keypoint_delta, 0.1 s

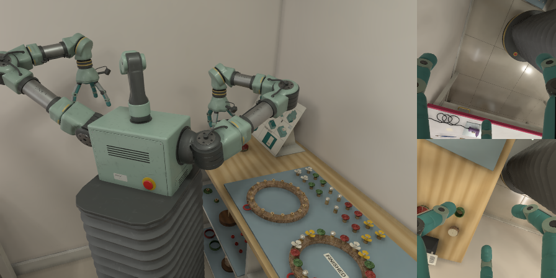R 40 572 1161, -1 100 0, -98 -1 -19, 85, tips 0 -56 147, 41 24 147, -41 24 147. L -510 460 1204, 0 100 0, 94 0 -34, 142, tips 0 82 147, 71 -41 147, -71 -41 147. Base. Camera 1657, 0 48 88, 100 1 0

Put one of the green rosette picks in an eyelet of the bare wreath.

R563507489479500509522500489t500508500i490494500m510494500 L500500500500500500500500500 B500500500
